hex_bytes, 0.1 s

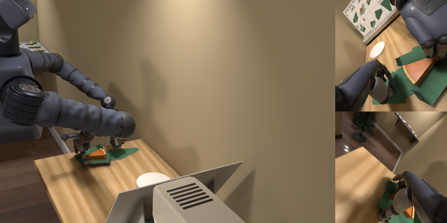R -332 897 1512, 6 100 4, -53 0 85, 71, tips 15 -12 123, 15 105 124, 7 43 74, -10 40 66, -22 39 60. L -193 889 1597, 2 100 1, -52 0 86, 0, tips 17 -39 106, 19 -51 108, 7 -44 68, -10 -41 61, -21 -40 55. Camera 926, 2 39 92, 100 -6 0

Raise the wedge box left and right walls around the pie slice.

80180581680080080071C80086680D8007A680D800800800800800800800800800800800800800800800FF8800800800800800800800800800800800800800800800
